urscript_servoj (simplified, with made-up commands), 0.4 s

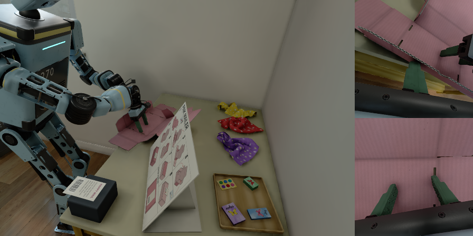R joints 76 1 -85 72 42 -83 86, 507 44 20, 31 -6 -95, -21 -98 -1, 68. L joints 15 35 -26 125 13 -59 39, 445 195 60, 71 -25 -66, -15 -97 20, 0. Torso joints 482. Base. Camera 706 -896 652, -1 86 -51, 100 5 7
right: servoj([1.3219, 0.0115, -1.4832, 1.2634, 0.7265, -1.4452, 1.4937])
right: rq_move(98)
left: servoj([0.2587, 0.6023, -0.4525, 2.1856, 0.2294, -1.0351, 0.6818])
left: rq_move(255)
set_torso([0.482])
set_base([0.000, 0.000, 0.0000])

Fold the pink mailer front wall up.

right: servoj([1.3194, 0.0093, -1.4875, 1.2598, 0.7336, -1.4475, 1.4846])
left: servoj([0.3360, 0.5706, -0.4850, 2.0832, 0.2442, -1.0007, 0.6653])
set_base([0.000, 0.000, 0.0001])
